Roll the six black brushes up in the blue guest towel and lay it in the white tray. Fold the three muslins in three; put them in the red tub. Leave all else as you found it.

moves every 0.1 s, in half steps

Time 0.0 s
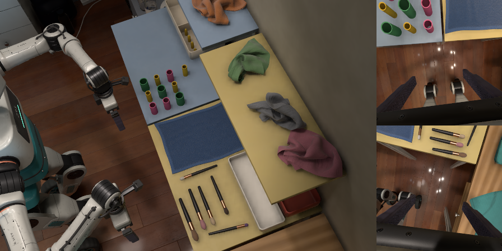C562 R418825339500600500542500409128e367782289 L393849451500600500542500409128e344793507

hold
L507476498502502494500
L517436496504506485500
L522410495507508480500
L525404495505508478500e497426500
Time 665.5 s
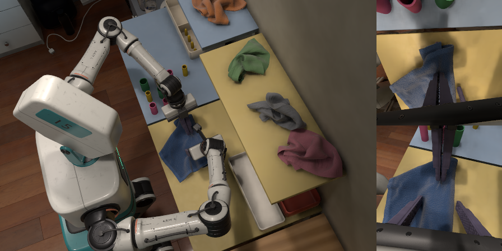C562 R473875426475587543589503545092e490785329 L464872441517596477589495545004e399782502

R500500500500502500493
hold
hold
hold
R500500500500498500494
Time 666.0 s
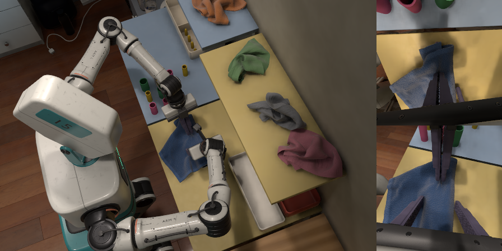C562 R473875426475587543589503545079e490785328 L464872441517596477589495545004e399782502

hold
R498502499
hold
R500500500499500502492
R500500500
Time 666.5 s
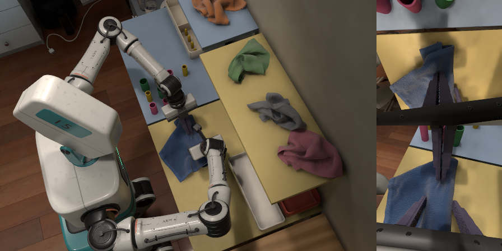C562 R473875426474587543589504545071e490785328 L464872441517596477589495545004e399782502

hold
hold
R500500500500500500494
hold
R500502500
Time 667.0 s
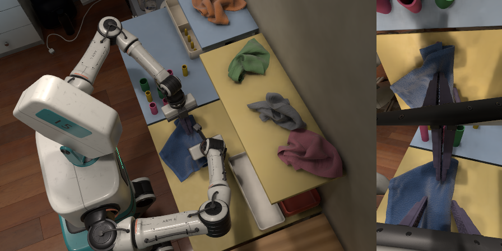C562 R473875426474587543589504545065e490786328 L464872441517596477589495545004e399782502

hold
R498500499500500500494
hold
hold
R499502502
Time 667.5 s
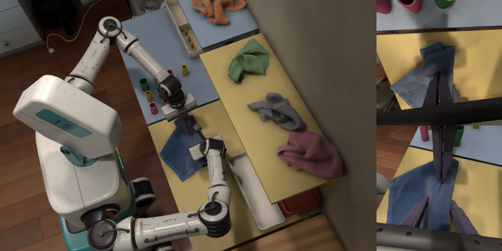C562 R473875426475587543589504545060e490785328 L464872441517596477589495545004e399782502

R499502502500500500493
hold
hold
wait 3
R498502499500500500497
hold
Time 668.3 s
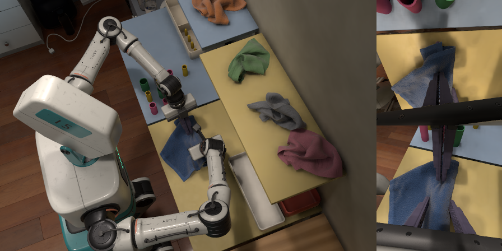C562 R472875426475587543589503545054e490785328 L464872441517596477589495544003e399782502

hold
hold
R500502500500500500497
hold
R500502500499498502497
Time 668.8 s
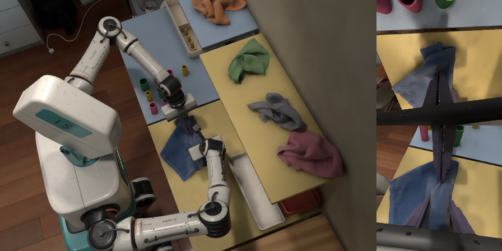C562 R472875426475587544590503544051e490785328 L464872440517596477589495544003e399782502

hold
R499502502500500500497
hold
R497502500500500500497
R497502500500498500497
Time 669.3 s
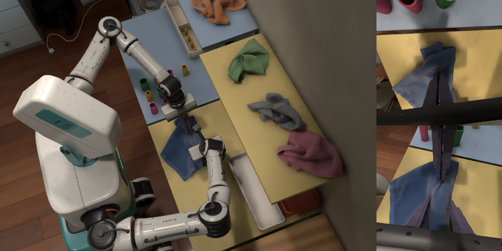C562 R472875426475587544590503544049e490785328 L464872440517596477589495544003e399782502

R499502502499498502497
R499502502499500502497
R497502500500500500497
hold
R499504502500498503497
